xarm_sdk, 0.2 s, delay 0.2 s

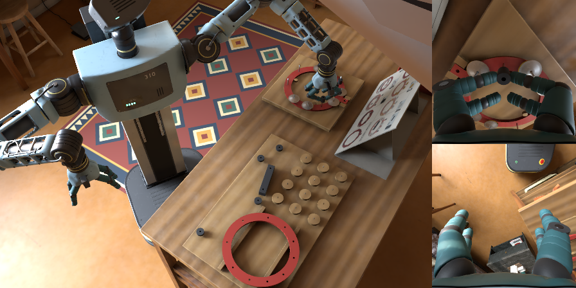R 356 -240 215, 0 0 -100, 0 100 0, 112, tips 19 -66 131, 19 66 131, -19 66 131, -19 -66 131. L 236 631 61, 0 0 -100, -30 -95 0, 13, tips 19 14 109, 19 -15 109, -19 -12 108, -19 13 108. Base. Camera 1077 -71 1248, -56 17 -81, 39 92 -7
right.set_servo_cartesian([355.8, -240.0, 215.1, -179.9, -0.1, -180.0])
right.set_gripper_position(850)
right.move_thumb(18.6, -65.9, 131.1)
right.move_index(18.6, 65.7, 131.2)
right.move_middle(-18.6, 65.7, 131.2)
right.move_ring(-18.6, -65.7, 131.2)
left.set_servo_cartesian([236.2, 630.6, 60.8, -179.7, 0.0, -17.7])
left.set_gripper_position(100)
left.move_thumb(18.5, 14.1, 109.2)
left.move_index(18.6, -15.3, 108.8)
left.move_middle(-18.6, -12.2, 107.7)
left.move_ring(-18.6, 12.6, 107.7)
base.move(0.0, 0.0, 0.0)

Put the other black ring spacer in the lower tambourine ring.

right.set_servo_cartesian([355.9, -239.8, 215.1, -179.9, -0.1, -180.0])
right.move_thumb(18.6, -65.8, 131.2)
left.set_servo_cartesian([236.6, 630.9, 28.4, -179.7, 0.0, -17.7])
left.set_gripper_position(71)
left.move_thumb(18.5, 13.2, 108.7)
left.move_index(18.6, -13.1, 107.7)
left.move_middle(-18.6, -12.0, 107.6)
left.move_ring(-18.6, 12.4, 107.5)
